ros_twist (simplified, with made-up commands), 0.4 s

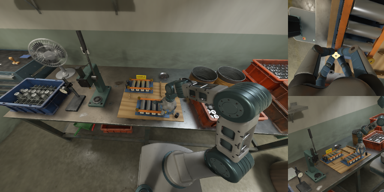R 406 35 898, 0 0 -100, 83 -56 0, 18, tips 0 -18 156, 18 0 156, 0 19 156, -19 0 156. Base. Head 4 50. Camera 16 169 1543, 64 5 -77, 8 -100 0

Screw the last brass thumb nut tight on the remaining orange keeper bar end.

twist: {linear: {x: 0.002, y: -0.001, z: 0.001}, angular: {x: 0.00, y: 0.00, z: -0.39}}
gripper: {position: 0.003}
thumb: {thumb_x: 0.000, thumb_y: 0.000, thumb_z: 0.000}
index: {index_x: 0.000, index_y: 0.000, index_z: 0.002}
middle: {middle_x: 0.000, middle_y: 0.000, middle_z: 0.000}
ring: {ring_x: 0.000, ring_y: 0.000, ring_z: 0.000}
cmd_vel: {linear: {x: 0.000, y: 0.000}, angular: {z: 0.000}}
head: {pan: 0.00, tilt: 0.00}
